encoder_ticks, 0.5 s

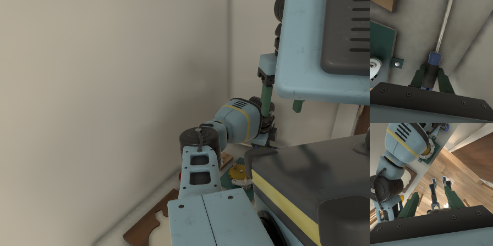R joints 140 10 -74 97 -65 102 94, 372 25 363, 1 6 -100, 1 -100 -6, 64. L joints 105 -2 -90 51 -100 66 -75, 627 -64 24, 17 -22 -96, 75 -60 28, 32. Torso joints 405. Base. Camera -118 282 695, 83 -7 -56, -15 -98 -9
3641,2160,1207,3157,1312,3211,3116,64,3239,2025,1020,2630,910,2800,1189,32,405,0,0,2048

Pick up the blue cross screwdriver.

3665,2152,1164,3090,1318,3186,3058,64,3319,2078,1072,2733,961,2879,1242,0,406,0,0,2048
